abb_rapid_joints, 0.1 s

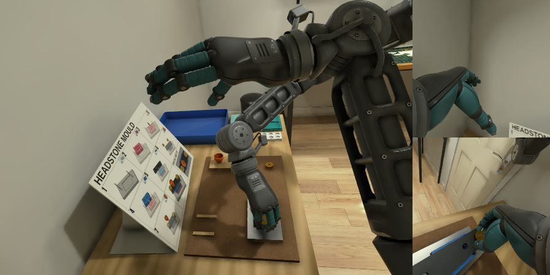R joints 53 32 -78 83 97 -69 -82, 446 -72 899, 0 -1 -100, -52 85 -1, 20, tips 14 29 124, 24 65 125, 6 64 126, -10 40 59. L joints 37 5 -48 121 -41 -95 81, 558 30 1296, 80 -15 -57, -52 -64 -57, 96, tips 15 12 123, 21 -106 124, 4 -106 125, -13 -107 122. Torso joints 559. Camera 465 371 1435, 18 -83 -53, -98 -14 -13
T_ROB_R: MoveAbsJ [52.8,32.5,-77.6,83.1,97.0,-69.2,-81.7], vmax, fine, tool0;
T_ROB_R: g_MoveTo 20.0;
T_ROB_R: Set_thumb [14.3,29.3,124.3];
T_ROB_R: Set_index [23.8,64.6,125.5];
T_ROB_R: Set_middle [6.0,64.2,125.7];
T_ROB_R: Set_ring [-9.7,40.2,59.3];
T_ROB_L: MoveAbsJ [36.9,4.6,-47.7,120.6,-41.0,-94.5,81.3], vmax, fine, tool0;
T_ROB_L: g_MoveTo 96.0;
T_ROB_L: Set_thumb [15.0,12.0,123.1];
T_ROB_L: Set_index [21.1,-105.7,124.2];
T_ROB_L: Set_middle [4.0,-106.2,125.3];
T_ROB_L: Set_ring [-12.6,-106.9,121.5];
Set_torso [559.1];

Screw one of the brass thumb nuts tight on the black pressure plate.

T_ROB_R: MoveAbsJ [48.6,39.6,-76.2,93.5,88.1,-53.8,-55.4], vmax, fine, tool0;
T_ROB_R: g_MoveTo 5.5;
T_ROB_R: Set_thumb [16.1,41.6,121.3];
T_ROB_R: Set_index [22.9,58.8,124.1];
T_ROB_R: Set_middle [5.8,58.0,123.5];
T_ROB_R: Set_ring [-9.7,40.7,57.6];
T_ROB_L: MoveAbsJ [36.9,4.5,-47.7,120.6,-41.0,-94.5,81.3], vmax, fine, tool0;
